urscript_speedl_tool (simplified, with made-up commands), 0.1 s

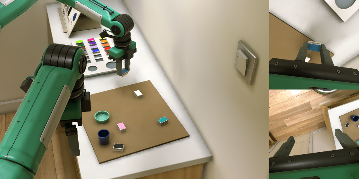R -150 646 651, 0 100 0, -13 0 99, 110. L -53 894 1262, 0 100 0, 68 0 73, 33. Camera 974, -1 62 79, 100 1 0

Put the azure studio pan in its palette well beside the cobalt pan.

right: speedl(in_tool([-0.001, 0.001, 0.000, 0.00, 0.00, 0.00]), a=5)
right: rq_move(0)
left: speedl(in_tool([0.278, 0.053, -0.001, 0.01, 0.01, 0.69]), a=5)
left: rq_move(197)
